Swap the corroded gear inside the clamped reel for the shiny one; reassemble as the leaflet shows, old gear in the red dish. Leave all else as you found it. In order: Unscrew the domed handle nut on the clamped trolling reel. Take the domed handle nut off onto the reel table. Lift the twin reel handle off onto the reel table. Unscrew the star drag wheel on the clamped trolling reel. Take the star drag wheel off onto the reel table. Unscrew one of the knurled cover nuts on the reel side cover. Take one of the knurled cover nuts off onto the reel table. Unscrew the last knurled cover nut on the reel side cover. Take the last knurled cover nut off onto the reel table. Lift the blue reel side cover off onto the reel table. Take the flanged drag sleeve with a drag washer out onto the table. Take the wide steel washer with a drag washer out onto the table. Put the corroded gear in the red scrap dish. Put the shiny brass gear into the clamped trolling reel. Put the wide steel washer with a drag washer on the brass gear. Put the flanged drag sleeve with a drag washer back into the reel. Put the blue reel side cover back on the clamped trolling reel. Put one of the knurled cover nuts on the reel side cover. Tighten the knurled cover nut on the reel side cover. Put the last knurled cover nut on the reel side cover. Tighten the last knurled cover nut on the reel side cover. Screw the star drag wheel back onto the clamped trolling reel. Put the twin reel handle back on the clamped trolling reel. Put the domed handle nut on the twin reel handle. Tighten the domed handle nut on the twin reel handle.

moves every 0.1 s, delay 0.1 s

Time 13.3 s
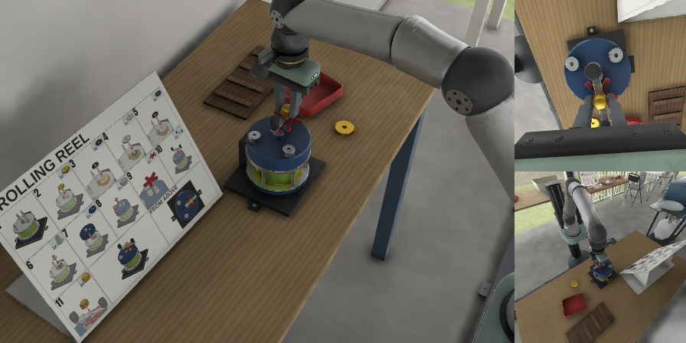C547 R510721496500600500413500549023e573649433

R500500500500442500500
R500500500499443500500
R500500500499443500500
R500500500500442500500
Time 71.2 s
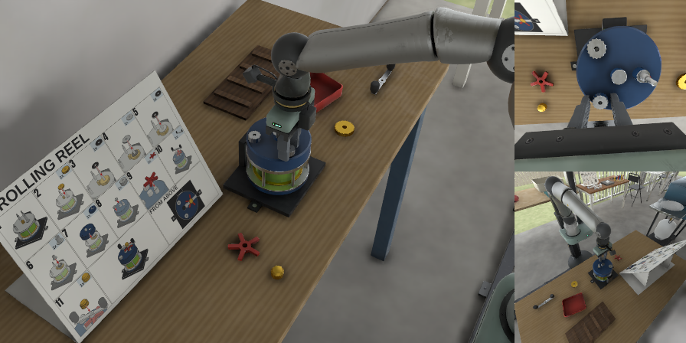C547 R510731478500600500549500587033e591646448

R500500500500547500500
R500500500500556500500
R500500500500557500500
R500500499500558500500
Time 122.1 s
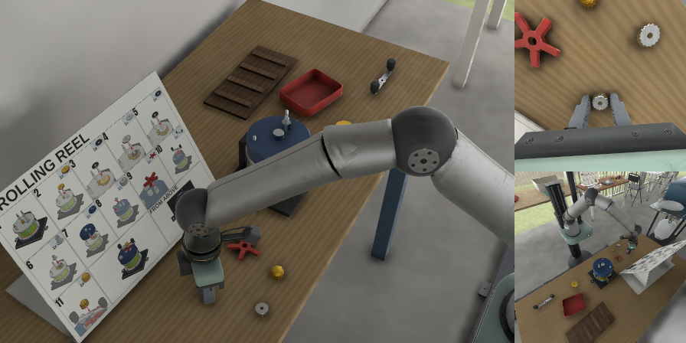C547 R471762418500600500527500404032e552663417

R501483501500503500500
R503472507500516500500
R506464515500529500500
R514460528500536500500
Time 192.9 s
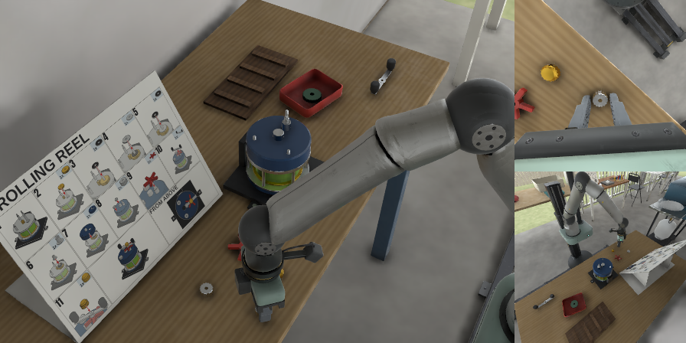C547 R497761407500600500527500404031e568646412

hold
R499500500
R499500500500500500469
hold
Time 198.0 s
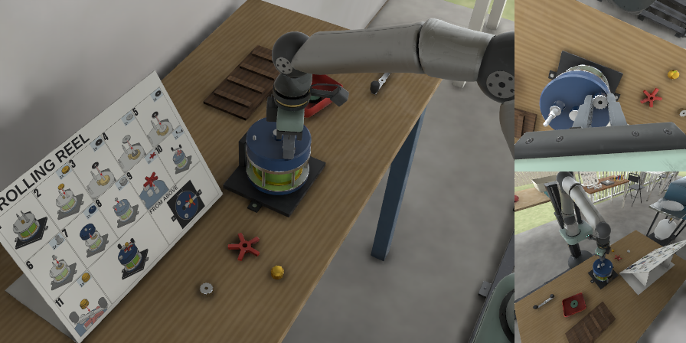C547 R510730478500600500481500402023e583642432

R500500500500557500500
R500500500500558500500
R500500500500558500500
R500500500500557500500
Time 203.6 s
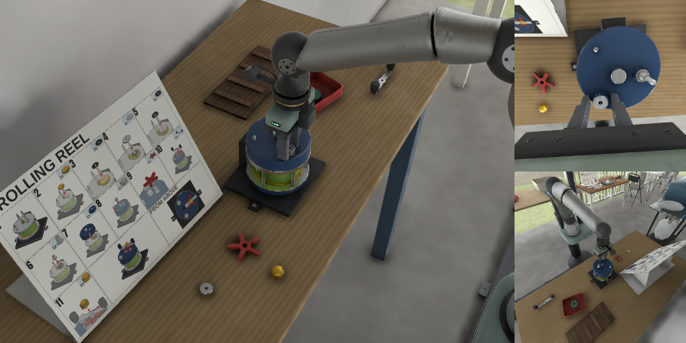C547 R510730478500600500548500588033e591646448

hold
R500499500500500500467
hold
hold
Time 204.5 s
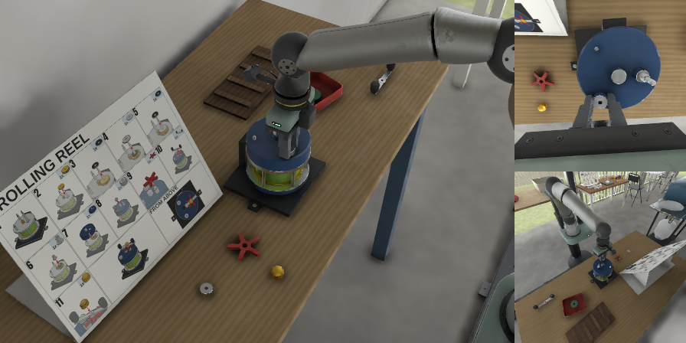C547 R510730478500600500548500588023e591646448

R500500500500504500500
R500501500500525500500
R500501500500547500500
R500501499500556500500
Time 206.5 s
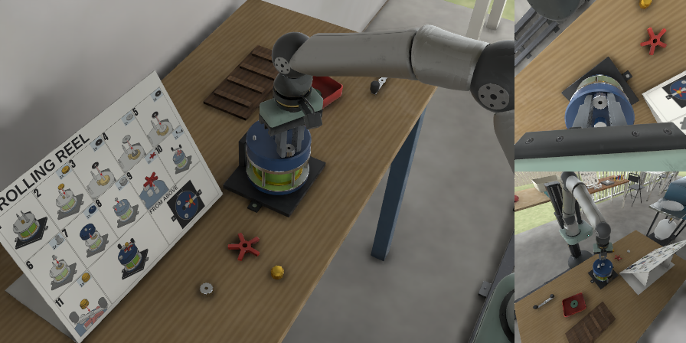C547 R510730478500600500407500464023e580642428

R500501500500558500500
R500501500500557500500
R500501500500558500500
R500501500500558500500
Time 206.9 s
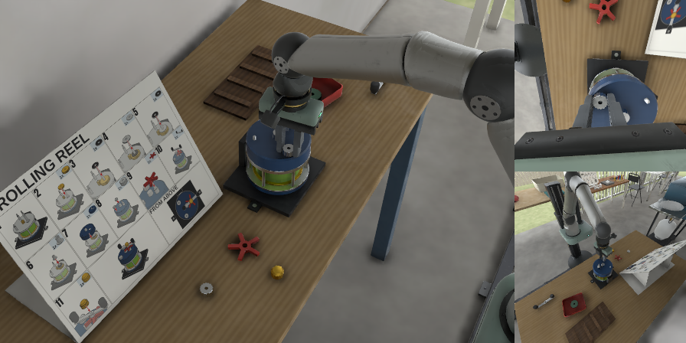C547 R510730478500600500413500550023e577643424

R500501500500558500500
R500501500500558500500
R500501500500557500500
R500501500500558500500
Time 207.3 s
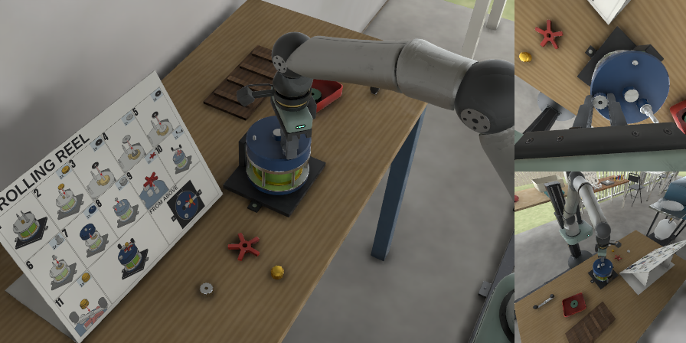C547 R510730478500600500484500599023e573644419

R500501500500556500500
R500500500500544500500
R500500500500530499500
R500500500500516500500
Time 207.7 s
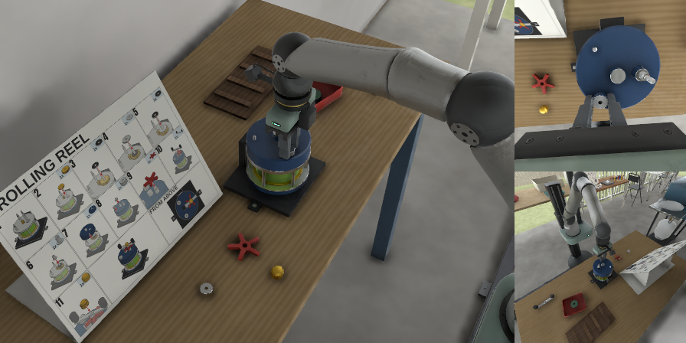C547 R510730478500600500556500583023e570646415

R500500500500505500500
hold
hold
R500500500500500500510
hold
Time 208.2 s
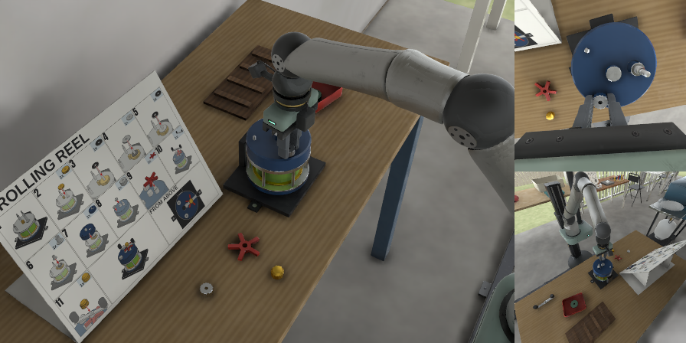C547 R510730478500600500563500578023e569646414

hold
hold
R500500500500486500500
R500501500500462500500
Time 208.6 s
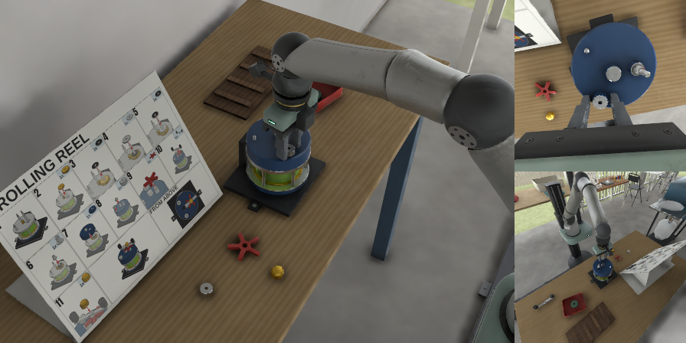C547 R510730478500600500563500578033e569646414

R500500500500447500500
R500500500500443500500
R500500500500443500500
R500500500500442500500
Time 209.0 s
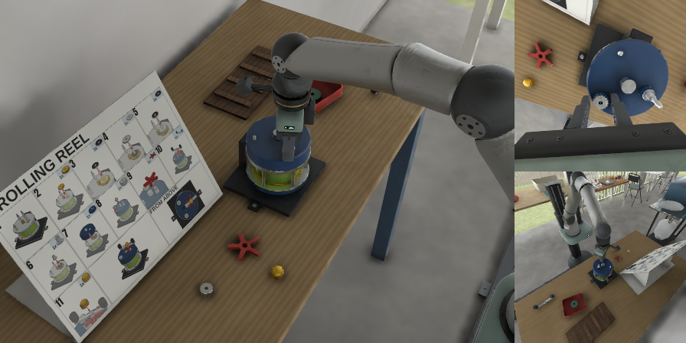C547 R510731478500600500497500600033e572645418

R500500500500442500500
R500500500499443500500
R500500500499442500500
R500500500500442500500
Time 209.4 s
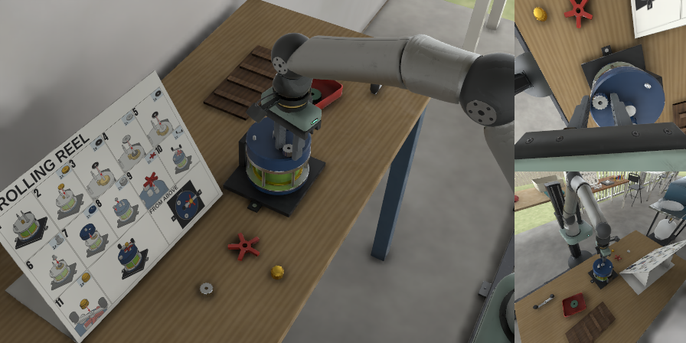C547 R510731478500600500420500560033e576643423

R500500500500442500500
R500500500500442500500
R500500500500443500500
R500500500500443500500
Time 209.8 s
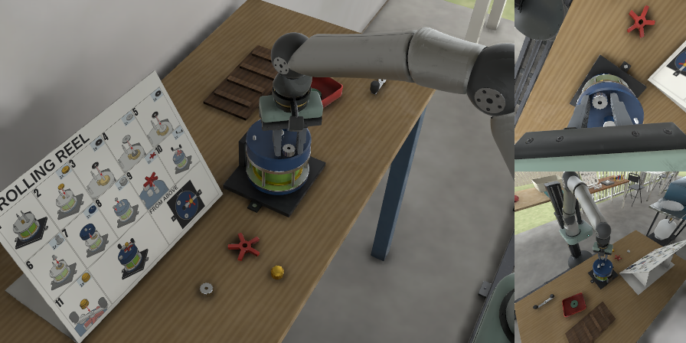C547 R510730478500600500403500475033e579643427

R500500500500442500500
R500500500500442500500
R500500500500442500500
R500500500500442500500
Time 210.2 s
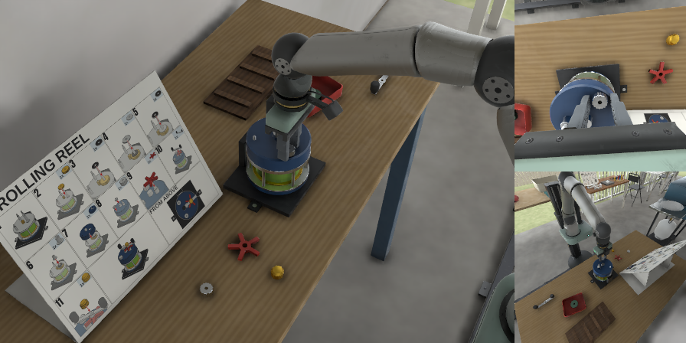C547 R510730478500600500459500409033e582642431

R500500500500442500500
R500500500500443499500
R500500500500443499500
R500500500500442500500
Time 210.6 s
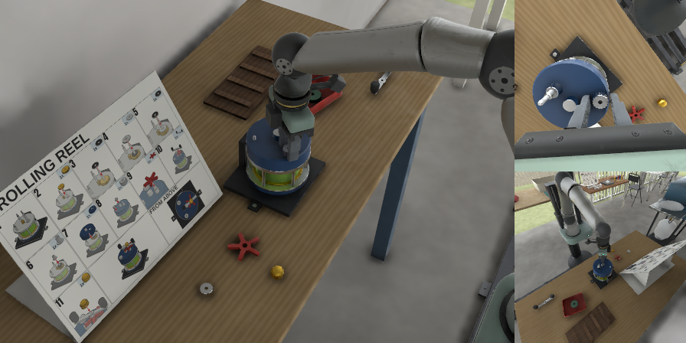C547 R510730478500600500545500411033e585643435

R500500500499442500500
R500500500499442500500
R500500500500442500500
R501500500500443501500
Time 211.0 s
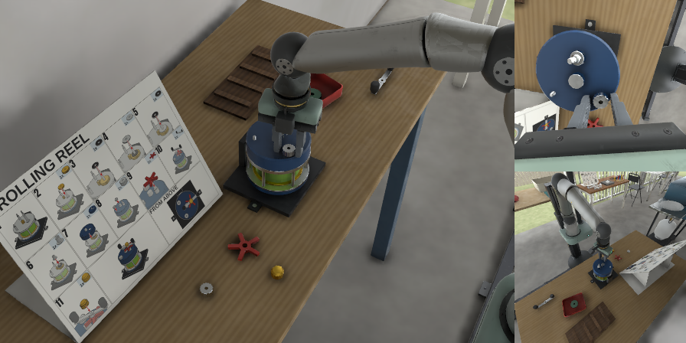C547 R510730478500600500598500479033e587644440

R500501500500443500500
R500500500500442500500
R499500499500449500500
R500500500500463500500
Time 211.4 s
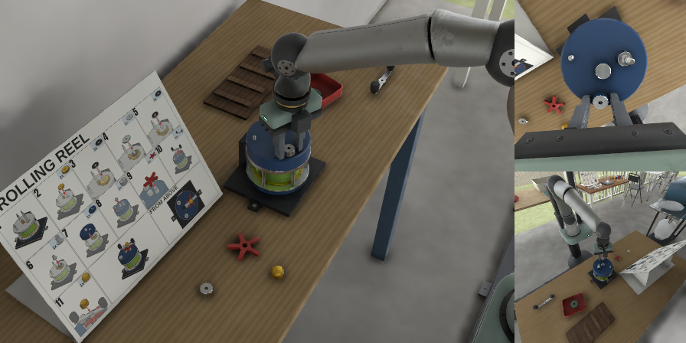C547 R510730478500600500577500563033e590645445

R500500500500477500500
hold
R500500500
hold
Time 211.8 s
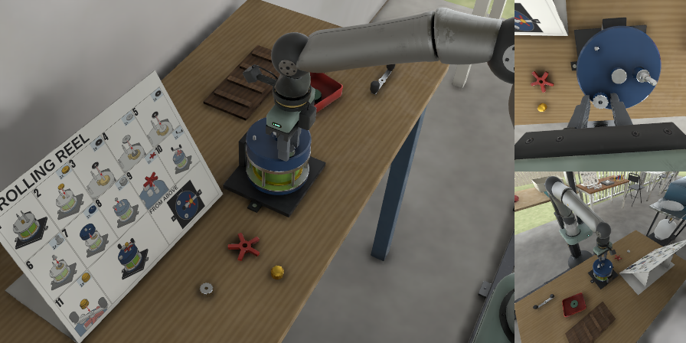C547 R510730478500600500548500588033e591646447

hold
R500500500500500500467
hold
hold
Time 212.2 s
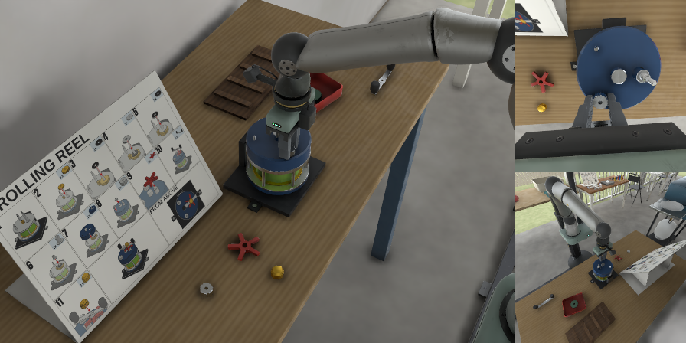C547 R510730478500600500548500588023e591646447

hold
R500500500500513500500
R500500500500537500500
R500500500500553500500
R500500500500557500500
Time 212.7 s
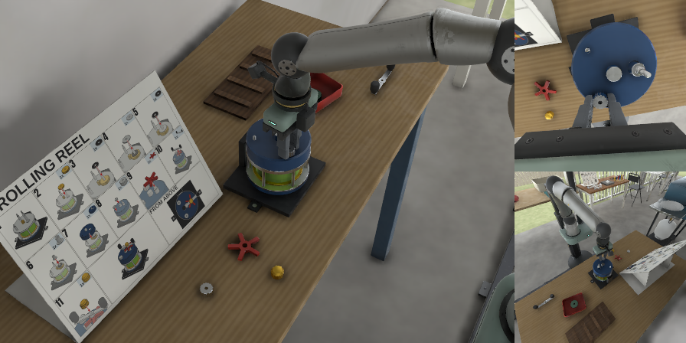C547 R510730478500600500570500572023e590645446

R500500500500557500500
R500500500500558500500
R500500500500558500500
R500500500500558500500
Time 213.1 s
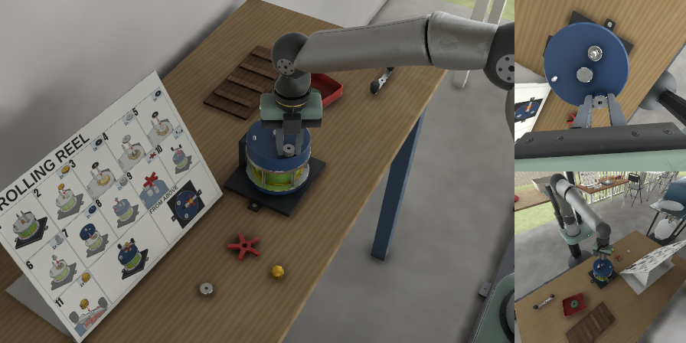C547 R510730478500600500600500491023e588644441

R500500500500558500500
R499500500500558500500
R499500500500557500500
R499500500500557500500
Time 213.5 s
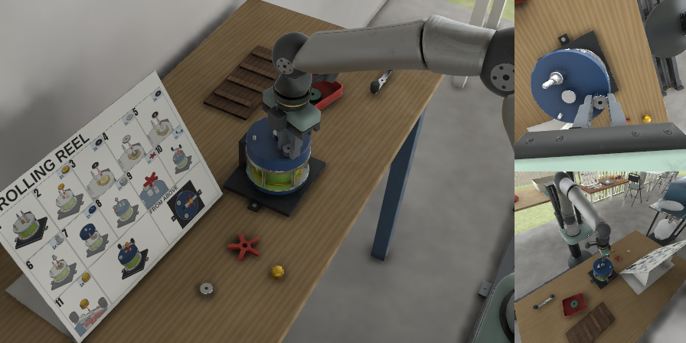C547 R510730478500600500555500417023e585643436

R499500500500558500500
R499500500500558499500
R499500500500558499500
R499500500501558500500
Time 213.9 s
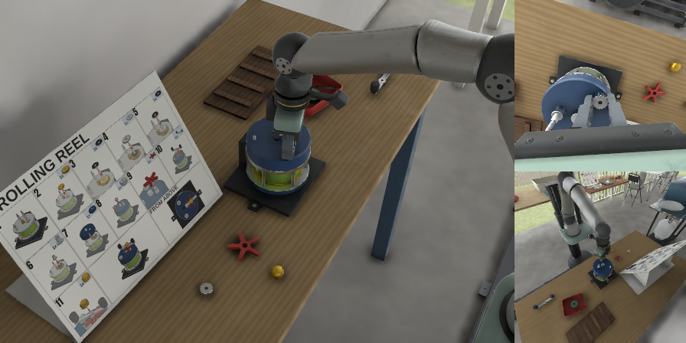C547 R510731478500600500470500405023e582643432

R499500500501558500500
R500500500500557500500
R500500500500557500500
R500500500500558500500
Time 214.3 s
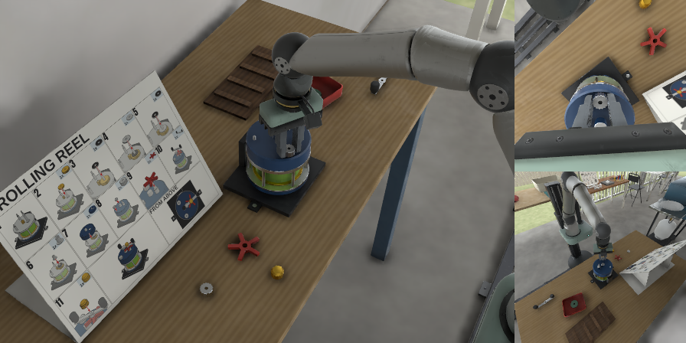C547 R510731478500600500407500463023e579643427

R500500500500558500500
R500500500500558500500
R500500500500558499500
R500500500500558499500
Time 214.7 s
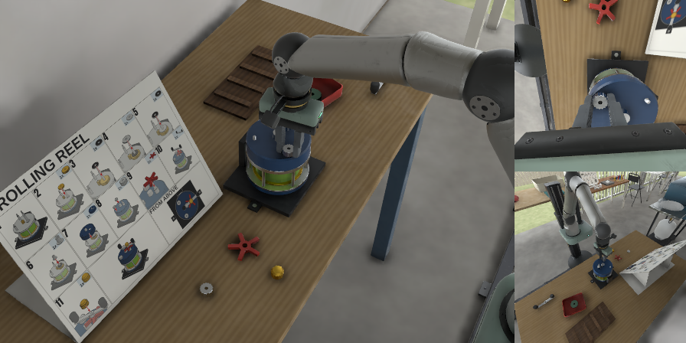C547 R510731478500600500413500550023e576643423

R500500500500558500500
R500500500500558500500
R500500500500557499500
R500500500500557499500
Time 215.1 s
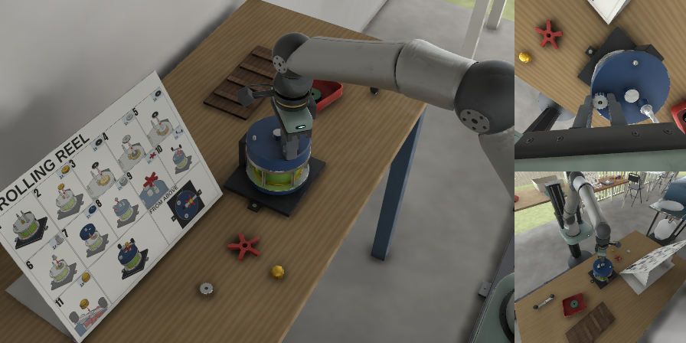C547 R510731478500600500485500599023e573644419

R500500500500551500500
R500500500500538500500
R500500500500523500500
hold
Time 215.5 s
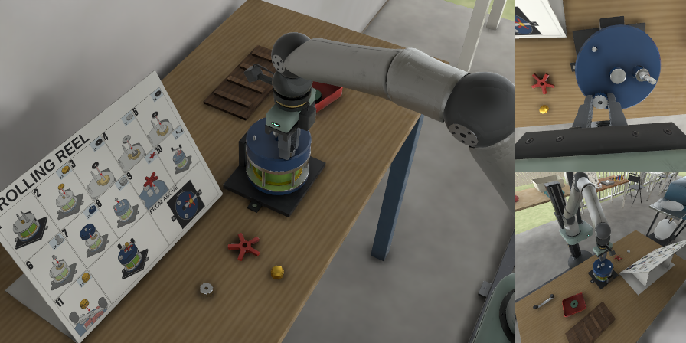C547 R510731478500600500556500583023e569646415

hold
R500500500500500500500
hold
R500500500500500500510
R500500500500500500509
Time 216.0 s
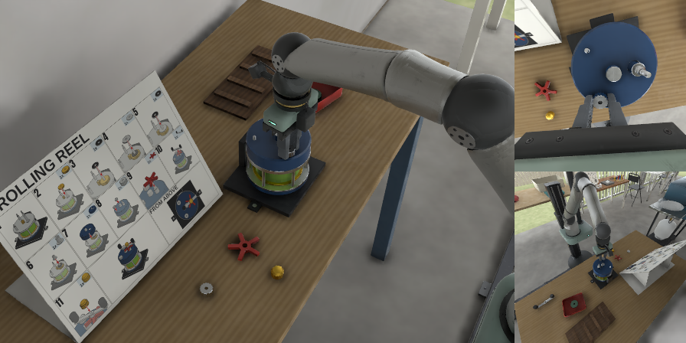C547 R510731478500600500563500578023e569646414

hold
hold
R500500500500487500500
R500500500500463500500
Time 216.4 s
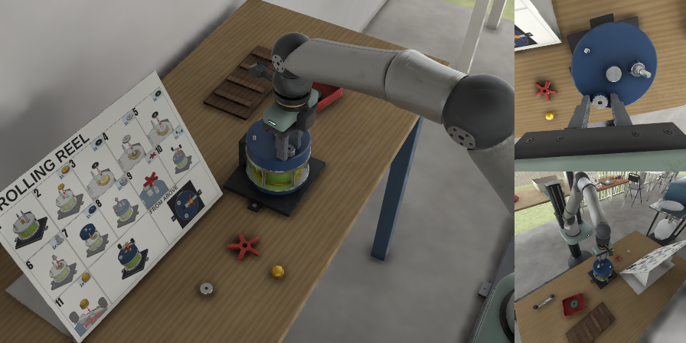C547 R510731478500600500560500580032e569646414

R500500500500447500500
R500500500500443500500
R500500500500442500500
R500500500500442500500
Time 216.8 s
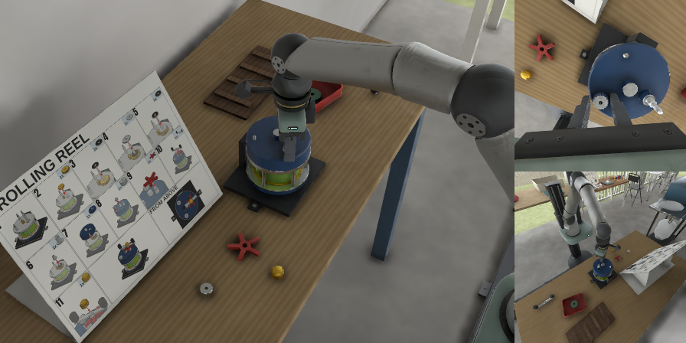C547 R510731478500600500486500599032e572645418

R500500500500443500500
R500500500500442500500
R500500500499442500500
R500500500499443500500
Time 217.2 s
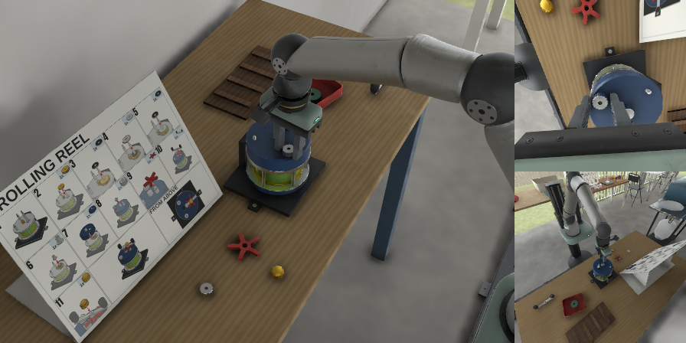C547 R510731478500600500414500550032e576643423

R500500500500443500500
R500500500500442500500
R500500500500442500500
R500500501500442500500
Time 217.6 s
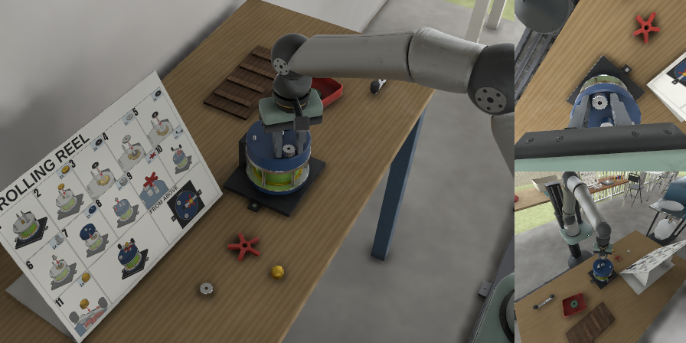C547 R510731478500600500406500465032e579643427

R500500500499442500500
R500500500499442500500
R500500500500443500500
R500500500500443500500
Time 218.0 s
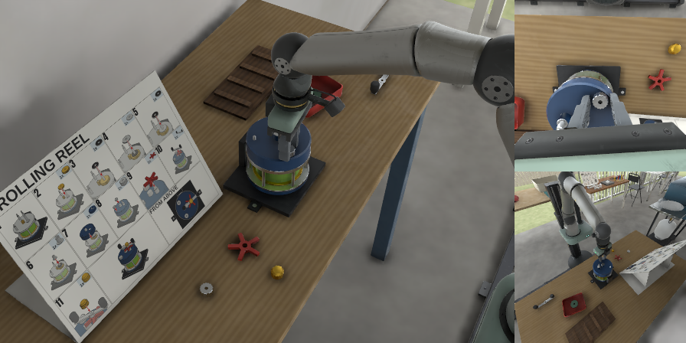C547 R510731478500600500469500405032e582643431

R500500500500442500500
R500500500500442500500
R500500500500442500500
R500500500500442500500
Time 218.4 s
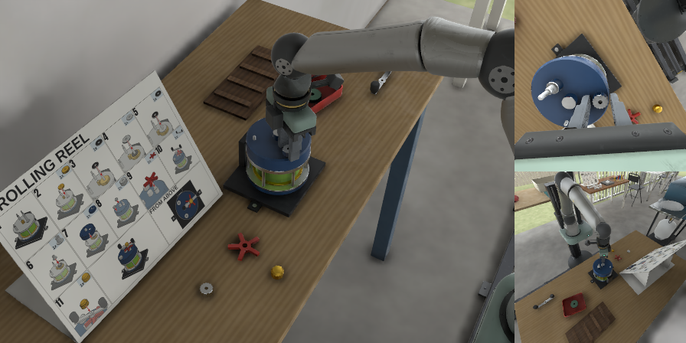C547 R510731478500600500555500416032e584643435

R500500500500443500500
R500500500500443500500
R500500500500442500500
R500500500499442500500
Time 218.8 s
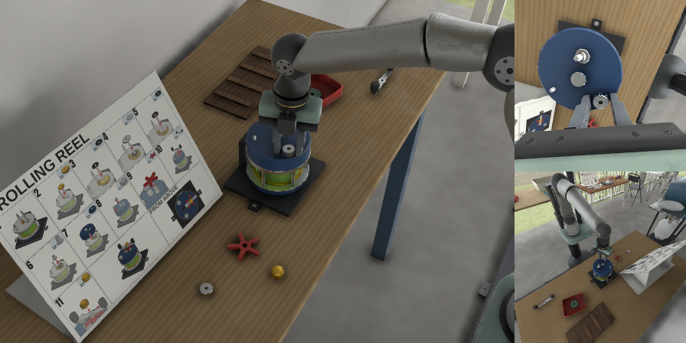C547 R510731478500600500599500490032e587644440

R500500500499442500500
R500500500500442500500
R500500499500450501500
R500501500500463500500
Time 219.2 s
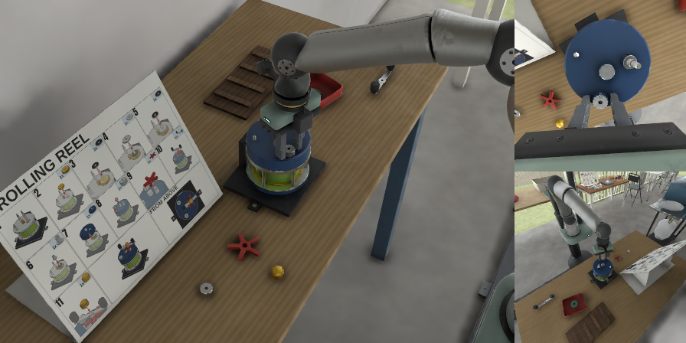C547 R510731478500600500571500570032e590645445

R500500500500477500500
hold
R500500500500498500500
hold
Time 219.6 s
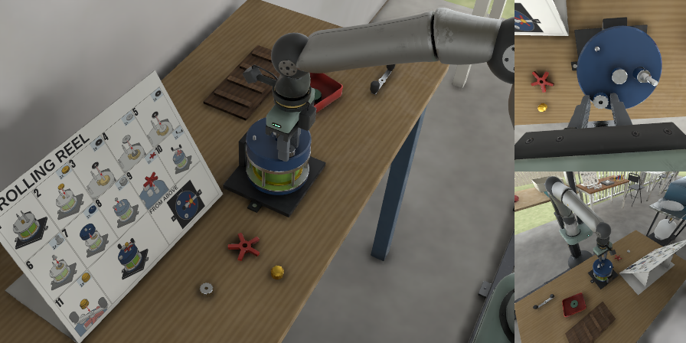C547 R510731478500600500548500588032e591646448

hold
R500500500500501500468
hold
hold
